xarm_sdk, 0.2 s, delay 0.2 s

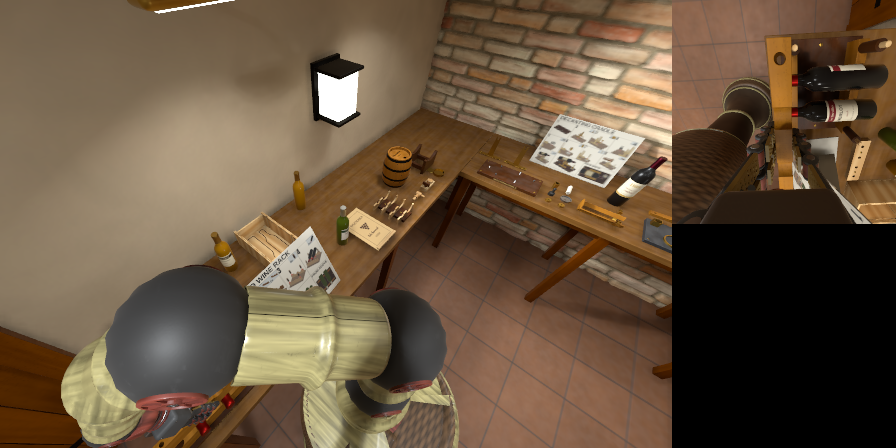R 341 292 1033, 0 -22 -98, 100 -1 0, 21. Base. Camera 26 138 1862, 42 -50 -76, -76 -65 0
arm.set_servo_cartesian([340.5, 292.2, 1033.4, 179.8, 12.7, 89.5])
arm.set_gripper_position(136)
base.move(0.0, 0.0, 0.0)

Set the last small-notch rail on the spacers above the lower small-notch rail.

arm.set_servo_cartesian([338.0, 310.7, 1002.1, 179.9, 12.0, 90.2])
arm.set_gripper_position(0)
base.move(0.1, 0.0, 0.0)
